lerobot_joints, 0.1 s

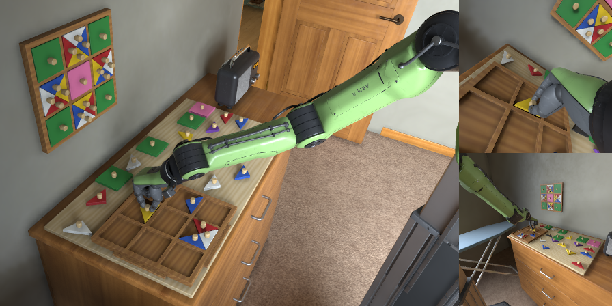R joints 11 34 68 -60 62, 484 -526 52, 2 -3 -100, 46 -89 3, 3, tips 15 33 125, 16 58 126, 7 43 72, -10 40 64. Torso joints 877. Base. Camera 793 136 802, -51 -61 -61, -82 57 11
{"j1.pos": 10.7, "j2.pos": 34.2, "j3.pos": 68.3, "j4.pos": -60.3, "j5.pos": 61.8, "grip.pos": 3, "thumb_x.pos": 14.7, "thumb_y.pos": 32.9, "thumb_z.pos": 124.6, "index_x.pos": 15.6, "index_y.pos": 58.2, "index_z.pos": 126.3, "middle_x.pos": 6.7, "middle_y.pos": 43.3, "middle_z.pos": 72.2, "ring_x.pos": -10.2, "ring_y.pos": 40.1, "ring_z.pos": 64.0, "t1.pos": 876.6, "forward.pos": 0.0, "left.pos": 0.0, "turn_left.pos": 0.0}

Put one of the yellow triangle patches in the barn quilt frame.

{"j1.pos": 10.9, "j2.pos": 33.9, "j3.pos": 67.2, "j4.pos": -59.6, "j5.pos": 61.8, "grip.pos": 0, "thumb_x.pos": 15.0, "thumb_y.pos": 36.5, "thumb_z.pos": 124.7, "index_x.pos": 15.7, "index_y.pos": 55.2, "index_z.pos": 125.4, "middle_x.pos": 6.6, "middle_y.pos": 43.2, "middle_z.pos": 72.0, "ring_x.pos": -10.2, "ring_y.pos": 40.1, "ring_z.pos": 64.4, "t1.pos": 876.6, "forward.pos": 0.0, "left.pos": 0.0, "turn_left.pos": 0.0}
